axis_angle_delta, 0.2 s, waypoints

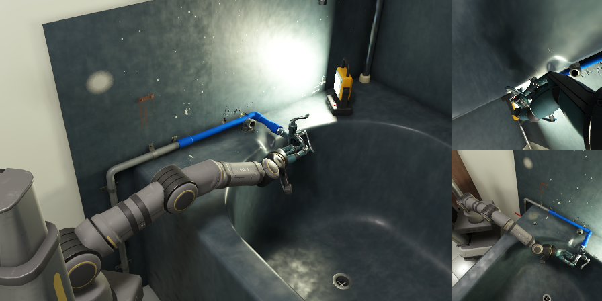R 663 -459 571, 60 -80 7, 75 53 -40, 20, tips 12 17 104, 13 62 105, 5 37 61. Camera -579 -432 1442, 80 13 -58, 17 -99 0

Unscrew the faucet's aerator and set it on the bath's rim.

position: -0.2 -0.1 -0.1; rotation: 0.19 0.24 0.95 10.5; gripper: 2.1; thumb: 0.0 0.0 0.0; index: 0.0 0.0 0.0; middle: 0.0 0.0 0.2
